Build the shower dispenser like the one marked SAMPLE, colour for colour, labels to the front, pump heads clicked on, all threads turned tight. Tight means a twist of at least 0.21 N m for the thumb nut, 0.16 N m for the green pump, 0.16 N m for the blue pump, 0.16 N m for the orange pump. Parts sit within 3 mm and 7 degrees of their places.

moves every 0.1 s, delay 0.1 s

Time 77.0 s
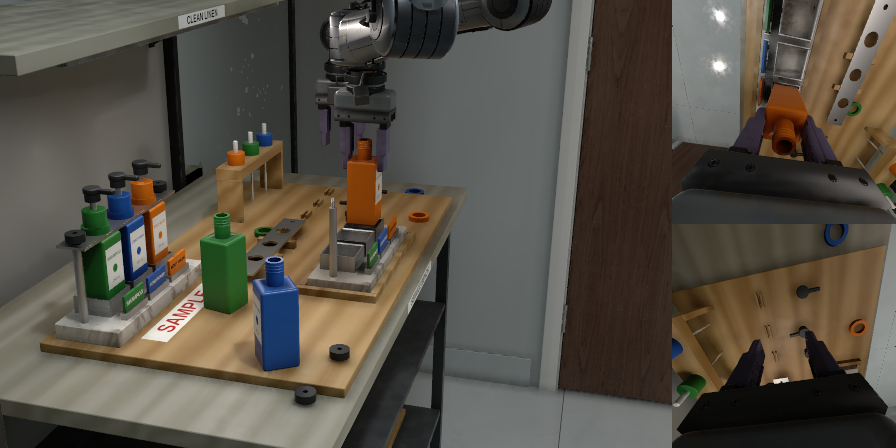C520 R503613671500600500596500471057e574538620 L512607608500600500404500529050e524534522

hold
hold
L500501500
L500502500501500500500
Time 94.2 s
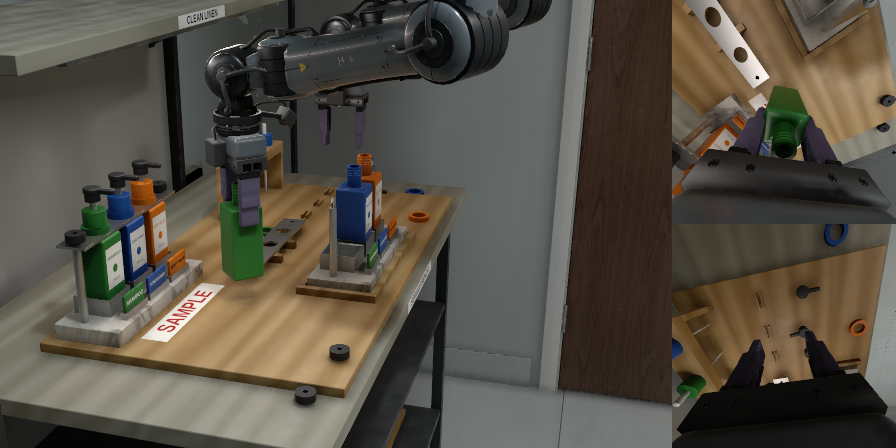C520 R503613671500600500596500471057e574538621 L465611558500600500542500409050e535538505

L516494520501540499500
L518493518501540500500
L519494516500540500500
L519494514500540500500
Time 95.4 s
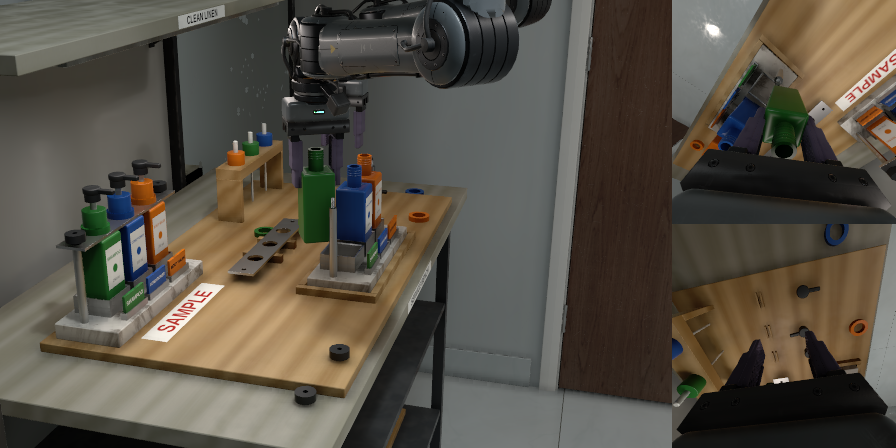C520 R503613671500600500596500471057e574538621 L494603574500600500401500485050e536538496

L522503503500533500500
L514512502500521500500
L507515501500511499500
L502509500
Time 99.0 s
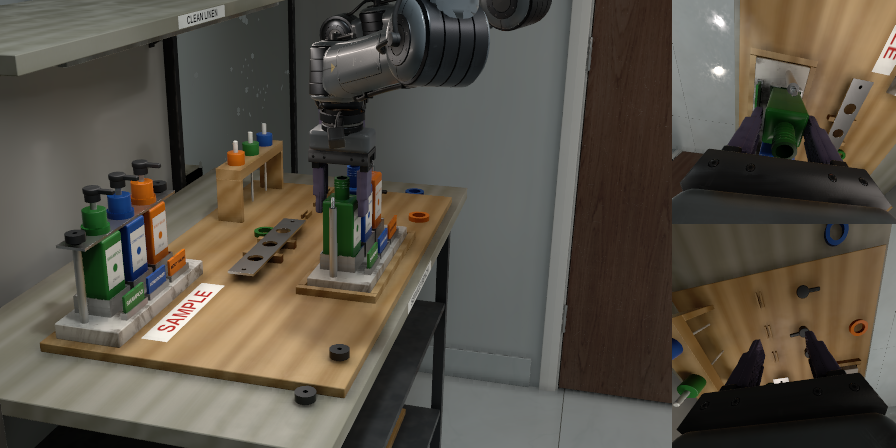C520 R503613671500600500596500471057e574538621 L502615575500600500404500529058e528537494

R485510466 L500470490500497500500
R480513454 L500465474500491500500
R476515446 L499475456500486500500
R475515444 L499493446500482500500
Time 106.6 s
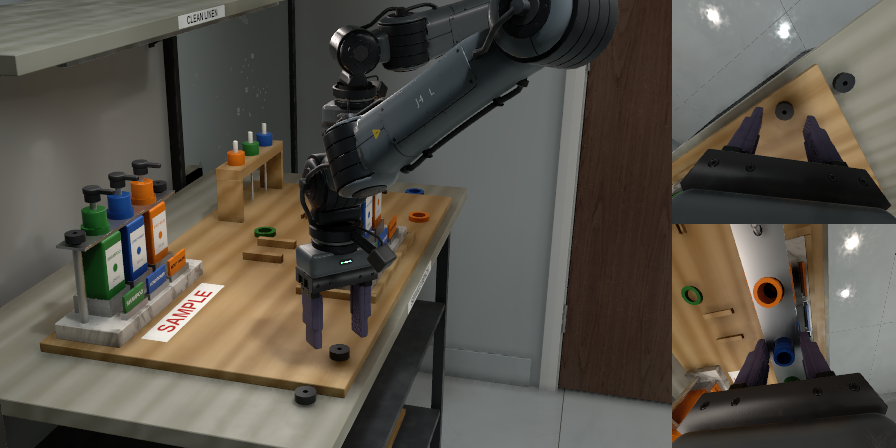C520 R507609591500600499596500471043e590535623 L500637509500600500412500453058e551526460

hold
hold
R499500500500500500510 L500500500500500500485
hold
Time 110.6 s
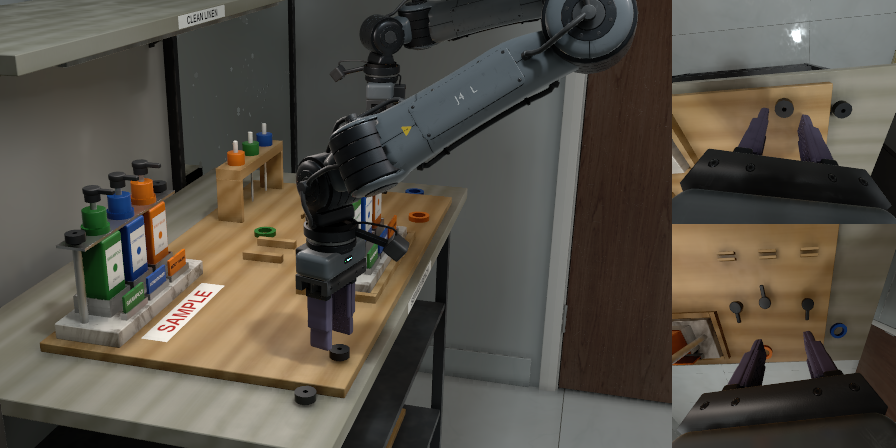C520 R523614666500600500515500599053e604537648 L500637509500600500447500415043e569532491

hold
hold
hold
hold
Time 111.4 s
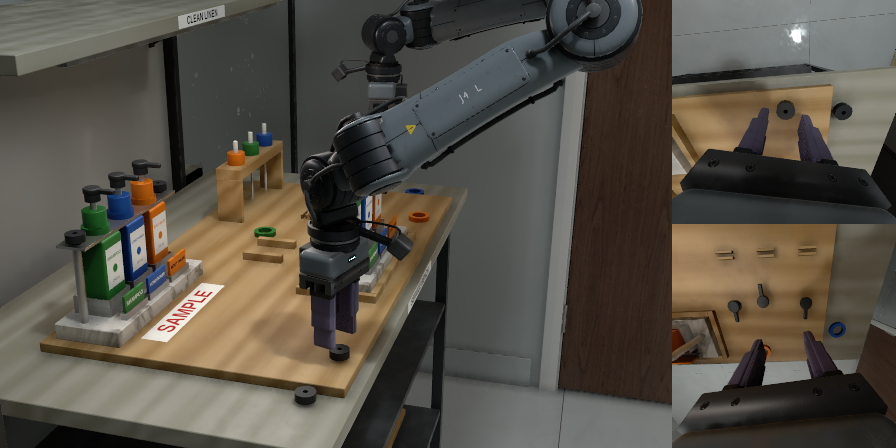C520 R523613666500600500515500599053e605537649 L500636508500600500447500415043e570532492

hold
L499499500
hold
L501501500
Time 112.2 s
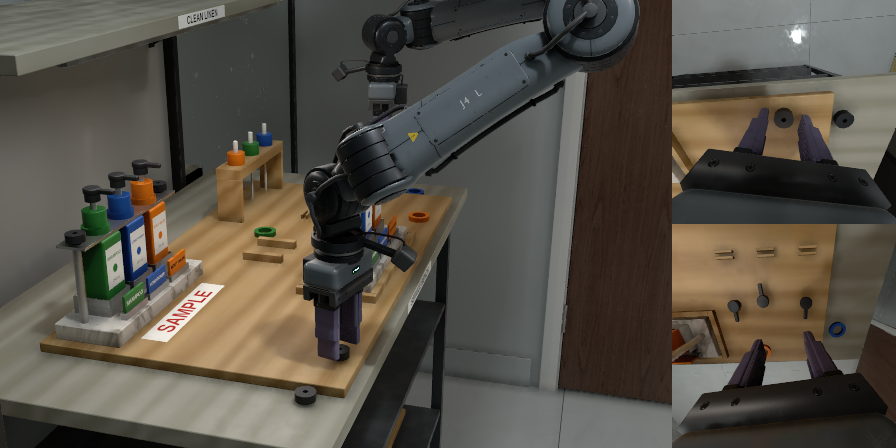C520 R523613666500600500515500599053e605537649 L501641508500600500448500415043e570532492

L500506500
hold
hold
L500500500500500500460
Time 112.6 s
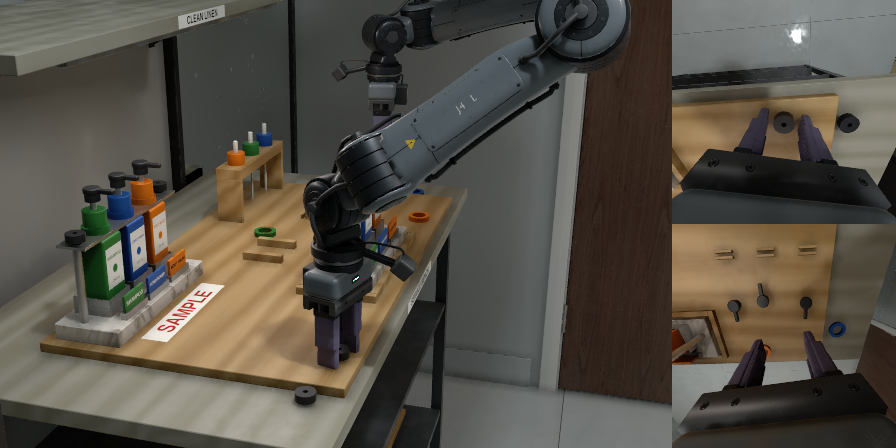C520 R523613666500600500515500599053e605537649 L501643508500600500448500415043e568532493

L500500500500500500460
L500500500500500500460
hold
L500500500500500500466
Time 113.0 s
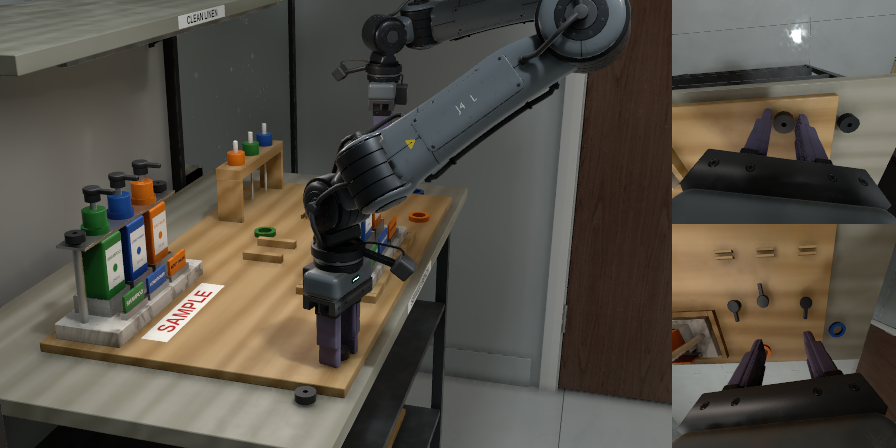C520 R523613666500600500515500599053e605537649 L501643508500600500448500415028e568532493

hold
L500498500
L501487503500501500500
L501474508500502500500
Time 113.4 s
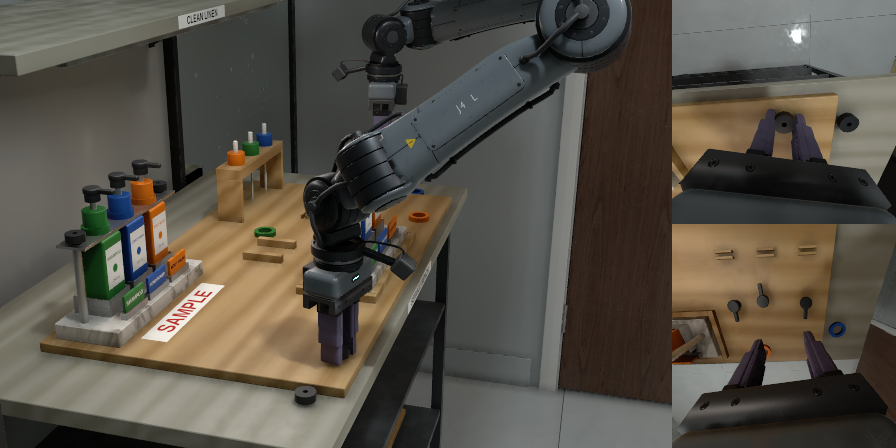C520 R523613666500600500515500599053e605537649 L501642508500600500448500415026e568532492

L503466523500505500500
L504462539500508500500
L505462548500510500500
L505462549500511500500
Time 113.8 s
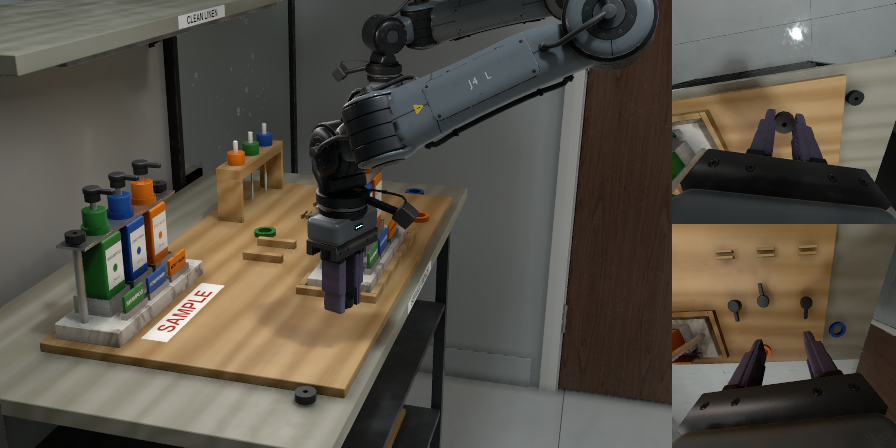C520 R523614666500600500515500599053e605537649 L502627520499600500440500420026e575532493

L506462550500511499500
L506463550500511499500
L505464551500511500500
L506465551500511500500
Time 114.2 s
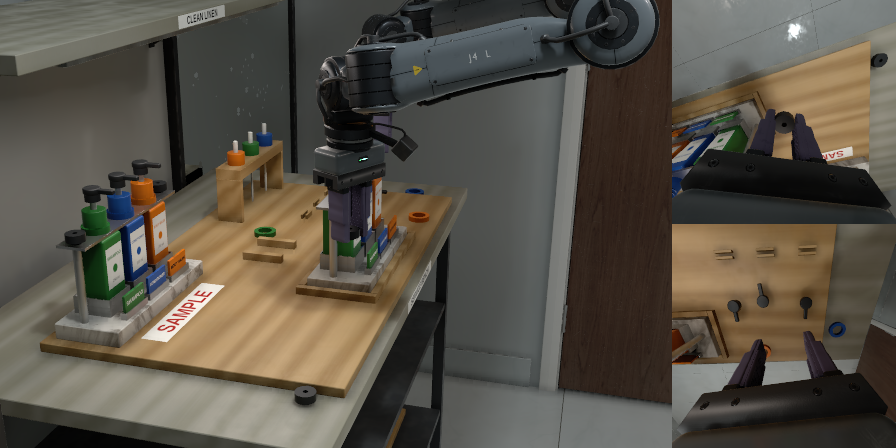C520 R523613666500600500515500599053e605537649 L505610541500600500428500431026e579534503

L506468553500512499500
L506473556500513499500
L506480558500513500500
L507487558500513500500
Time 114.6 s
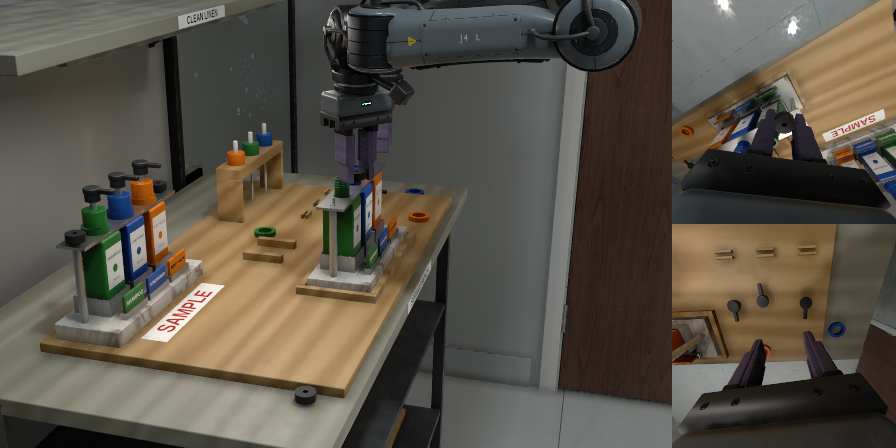C520 R523613666500600500515500599053e605537649 L508596569500600500415500448026e577537520

L507494560501513500500
L507499562501513500500
L507503562500514500500
L507504562501514500500
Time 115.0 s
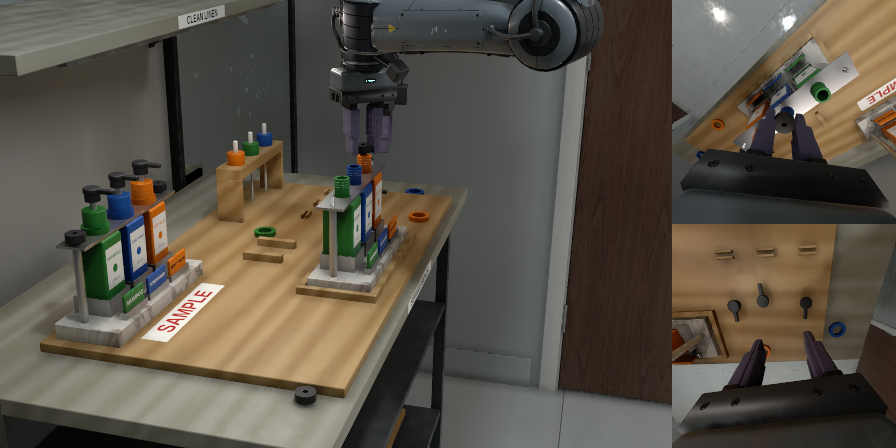C520 R523614666500600500515500599053e605537649 L511595592500600499407499464026e568537526

L507504560501513499500
L507505555501512499500
L505508541501509500500
L503511523501505500500
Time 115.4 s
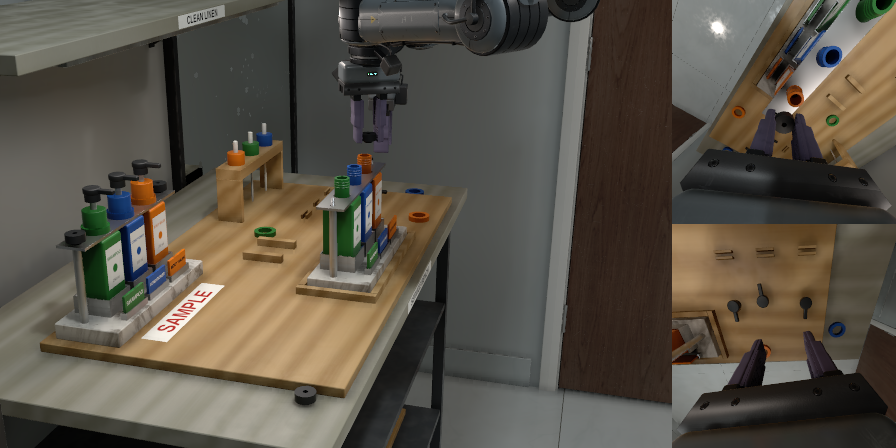C520 R523613666500600500515500599053e605537649 L514597617500600500402500483026e554535539

L501509508
hold
L500500500500500500500
hold
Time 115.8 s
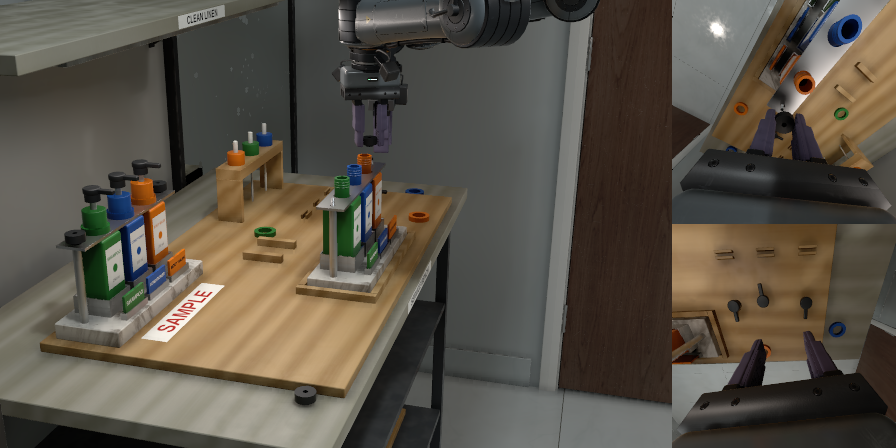C520 R523613666500600500515500599053e605537649 L514600621500600500401500485026e549534542

hold
hold
hold
L501501500
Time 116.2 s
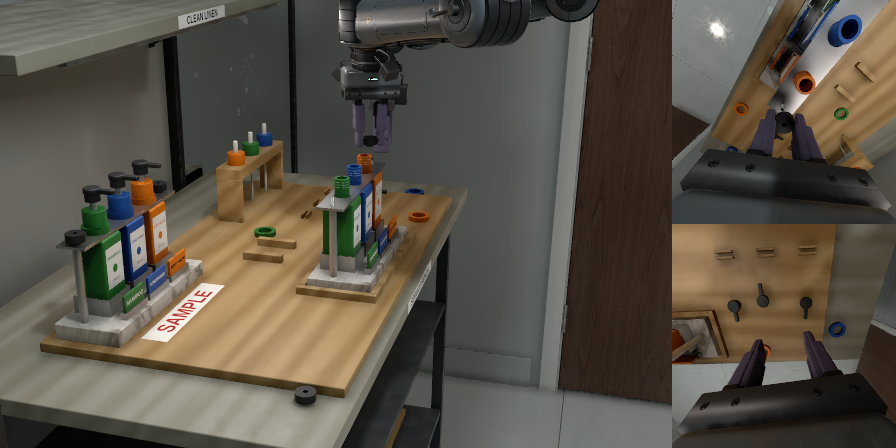C520 R523613666500600500515500599053e605537649 L515600621500600500401500485026e549534542

L502503499
L502504498
L502504497
L502505498
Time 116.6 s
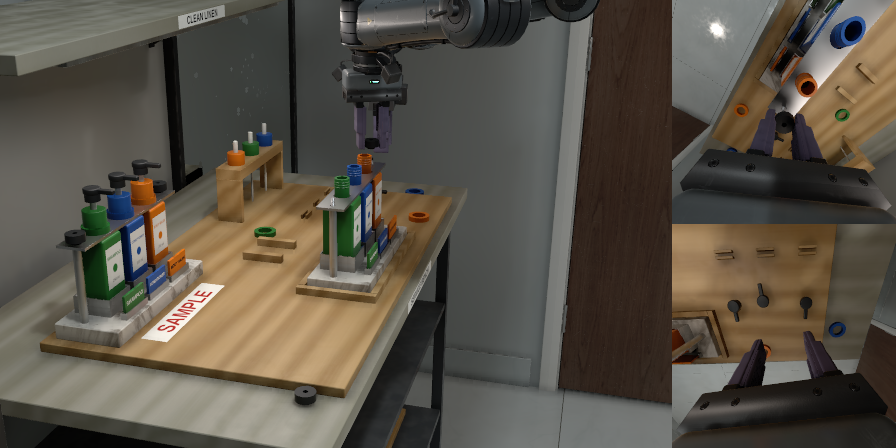C520 R523613666500600500515500599053e605537649 L515601620500600500401500485026e549534542

L501505500
L500504500
L500504500
L500504500
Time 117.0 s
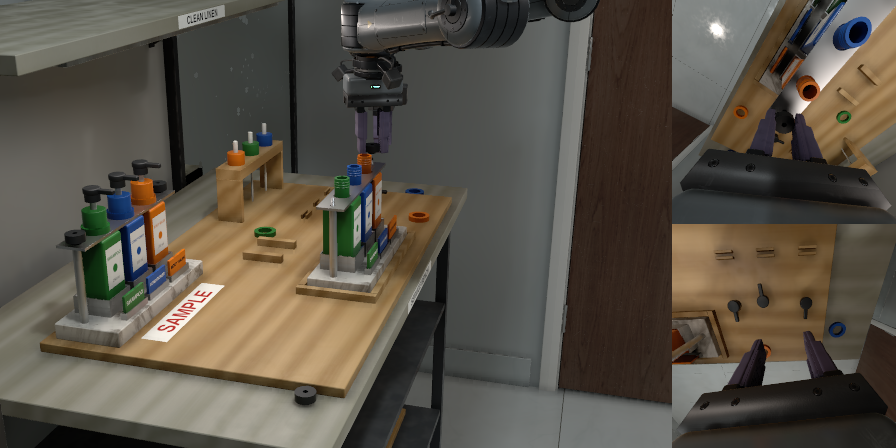C520 R523613666500600500515500599053e605537649 L516603620500600500401500485026e548534541

L500504500
L500504500500498500500
L500503500500492500500
L500502500500487500500
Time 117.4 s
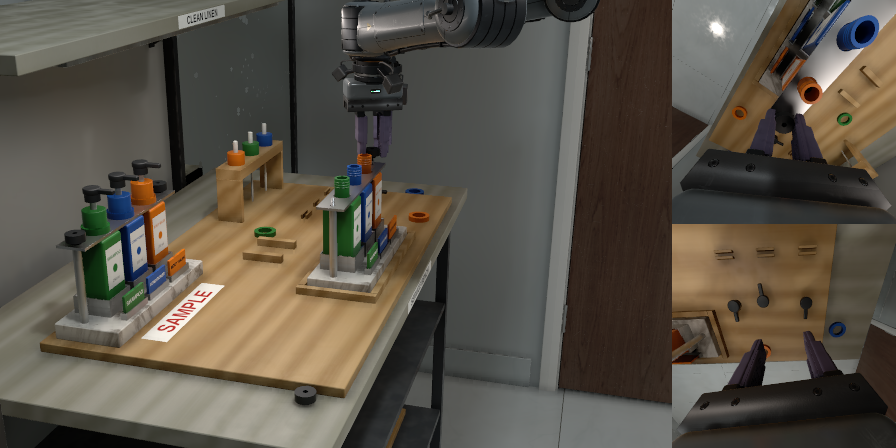C520 R523613666500600500515500599053e605537649 L516605620500600500402500482026e547534541

L501501500500485500500
L501501500500485500500
L500501500500485500500
L500501500500487500500
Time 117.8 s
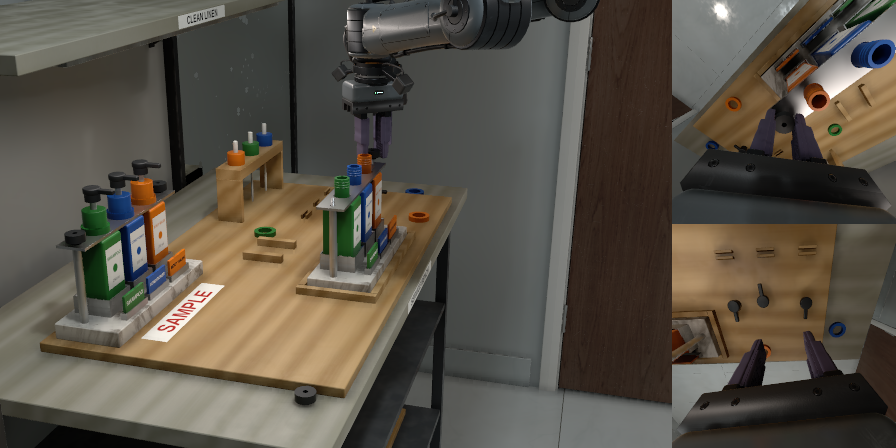C520 R523613666500600500515500599053e605537649 L516606620500600500408500461026e549534540

L500502500500493500500
L500503500
L500504500
L500504500
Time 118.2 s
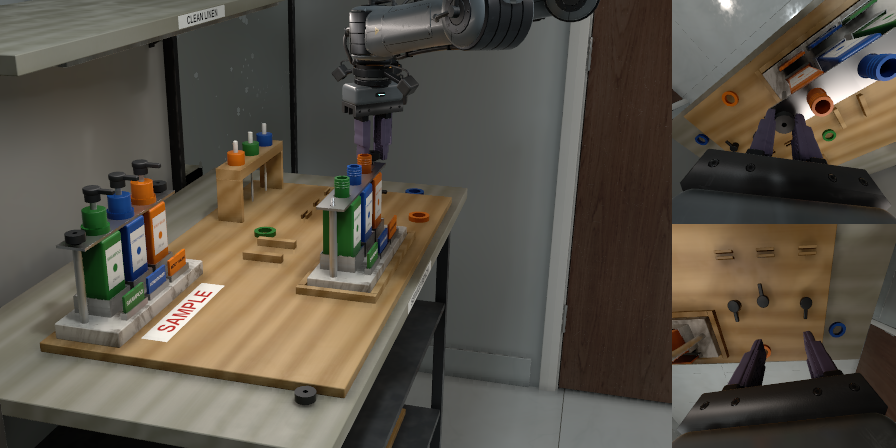C520 R523613666500600500515500599053e605537649 L516607620500600500412500452026e549534540

hold
L500502500500500500500
hold
hold
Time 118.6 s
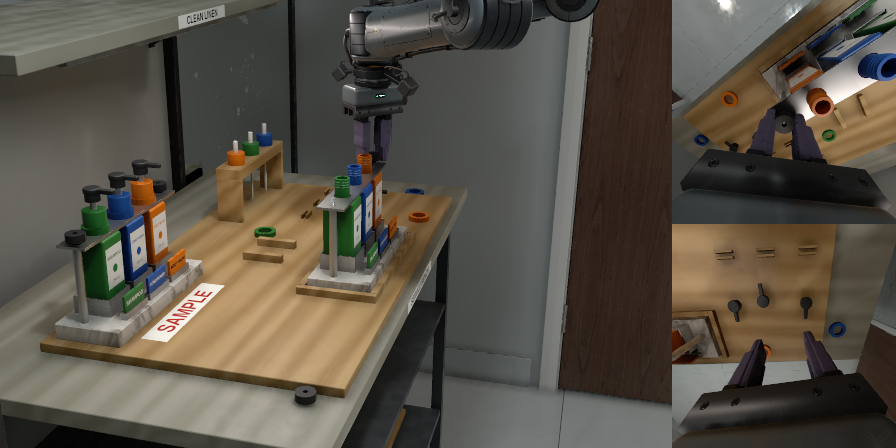C520 R523614666500600500515500599053e605537649 L516607620500600500412500452026e549534540

hold
hold
hold
hold
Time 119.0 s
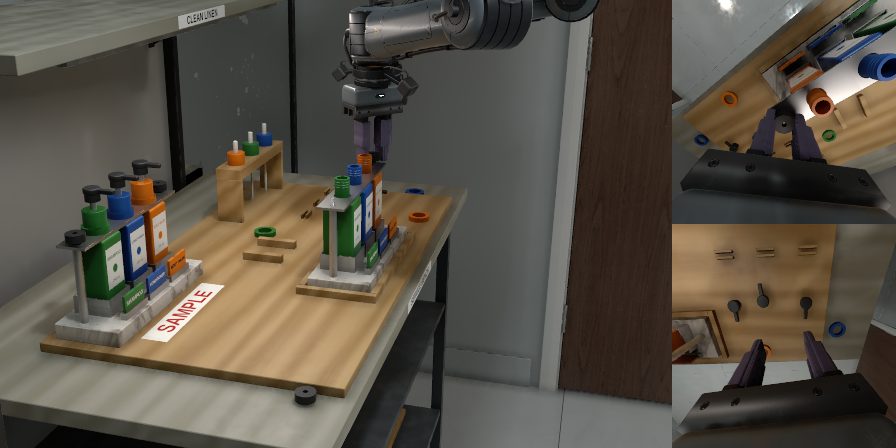C520 R523614666500600500515500599053e605537649 L516607620500600500412500452026e549534540

hold
hold
hold
L500500500
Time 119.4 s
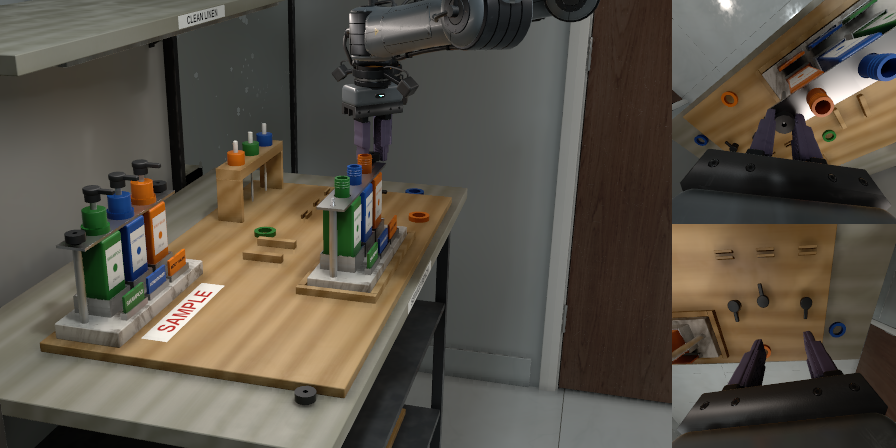C520 R523614666500600500515500599053e605537649 L516607620500600500412500452026e549534540

hold
hold
hold
hold
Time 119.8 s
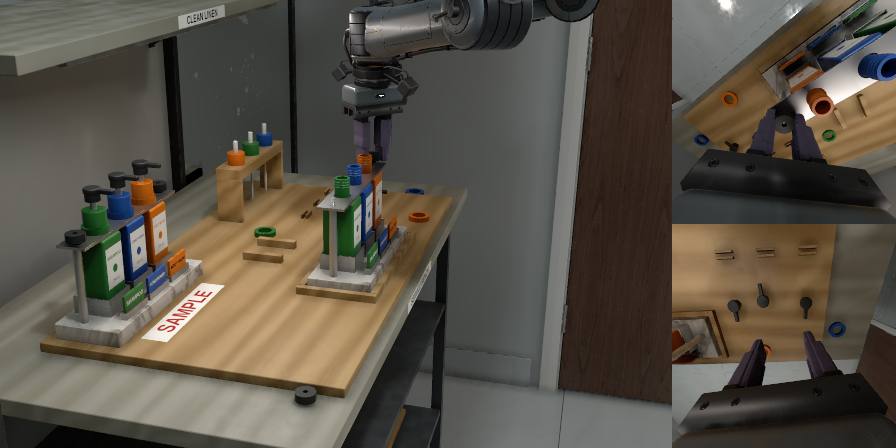C520 R523613666500600500515500599053e605537649 L516607620500600500412500452026e549534540

R500500500500500500483 L500500500500500500516
hold
hold
hold
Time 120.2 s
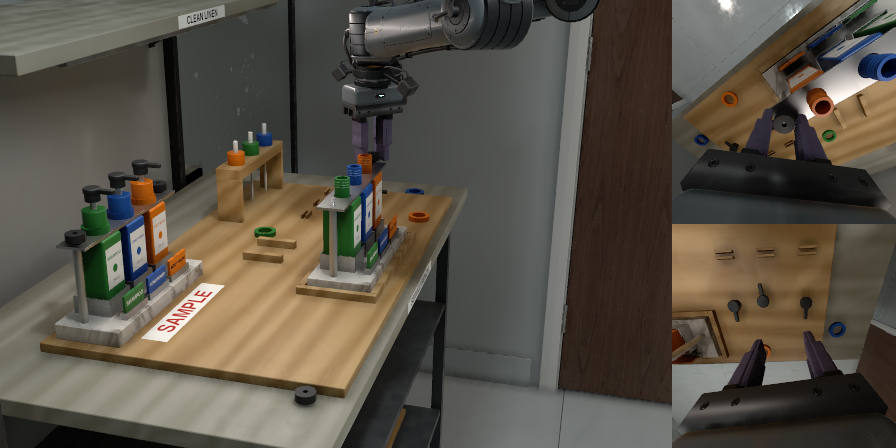C520 R523613666500600500515500599051e605537649 L516607620500600500412500452040e549534540

hold
hold
R499496494500497500500 L500493500
R497489483500492500500e498500497 L500481499
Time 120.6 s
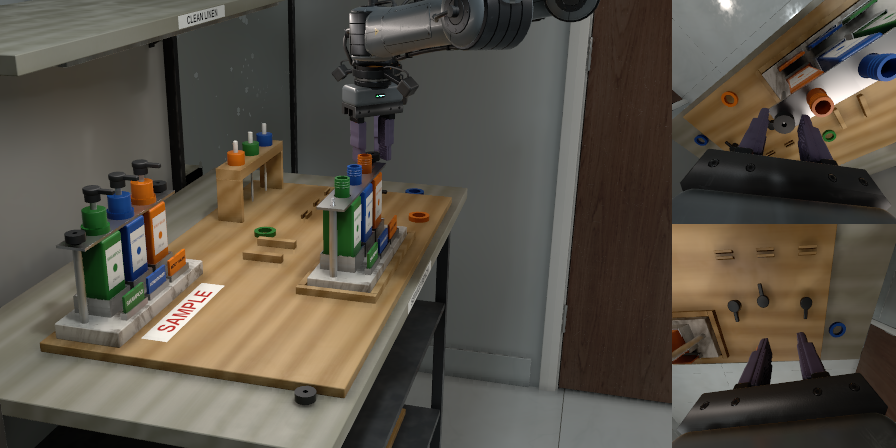C520 R523613666500600500514500599036e605537649 L516607620500600500412500452042e549534540

R495481468500486500500 L500471491500495500500
R493474457500480500500 L500466476500488500500
R493473447500476500500 L499477458499480500500
R492476444500474500500 L499498446499474500500
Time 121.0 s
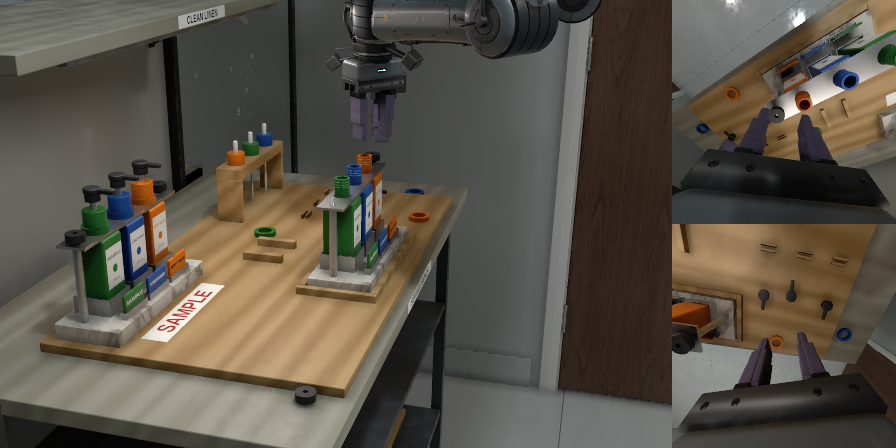C520 R520604650500600500490500599036e604537644 L516594613500600501419500442042e557536537

R492483443500473500500 L499513442500472500500
R491491442500473500500 L499518441500471500500
R493499452500477499500 L499518442500471500500
R495507469500485499500 L499518442500471500500
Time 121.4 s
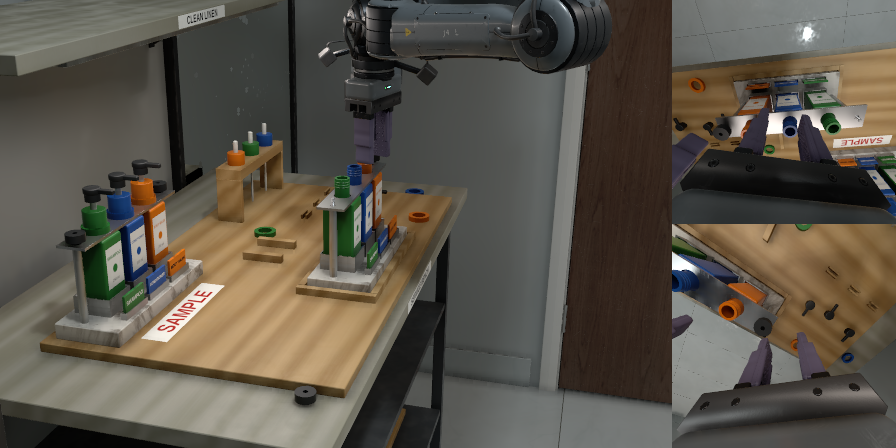C520 R516598625500600500451499587036e600538637 L515599588500600500450500413042e569537520

R498509485499492500500 L498518442499472500500
R500506496 L497518443499472500500
R500502499 L495519443500471500500
L493520443500471501500
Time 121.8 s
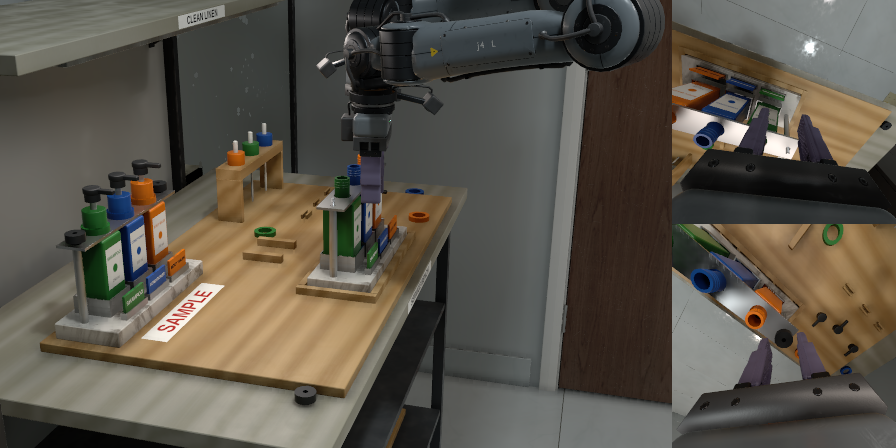C520 R516600619500600500442500581036e596537640 L514607562501600500492500400042e580535508

L490520444500472501500
L486520445500472500500
L484522446499472500500e502502513
L482522447499472500500e493504511
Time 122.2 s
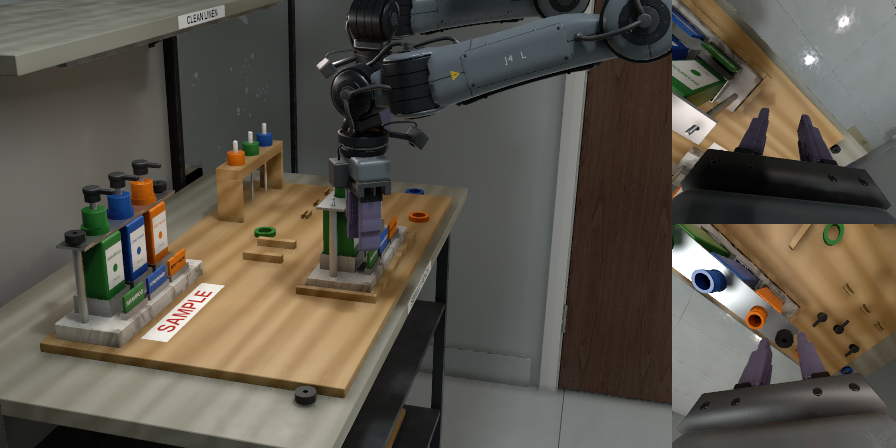C520 R516600619500600500442500582036e596537640 L509616537501600501535500406042e590533510

L480522447500473500500
L481522448500473500500
L481522448499472501500
L480521447499472501500
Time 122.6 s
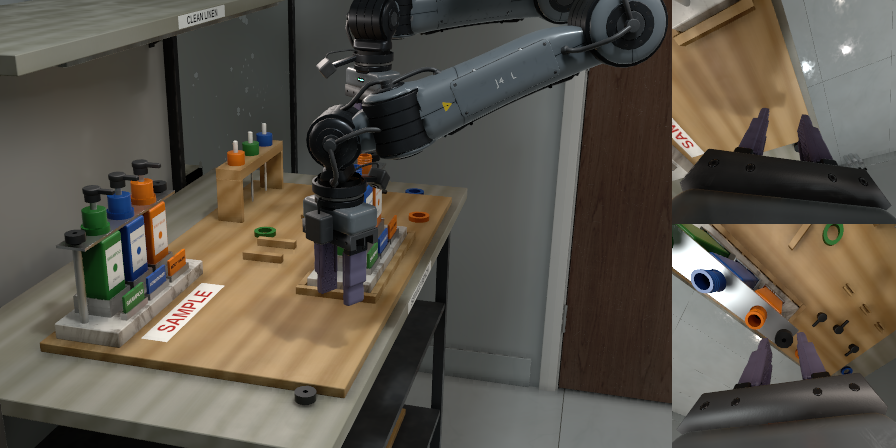C520 R516600620500600500442500582036e596538640 L500626514501600501570500429042e584535516

L480521448499473500500
L481521450499474500500
L485520459500479500500
L490518474500486500500
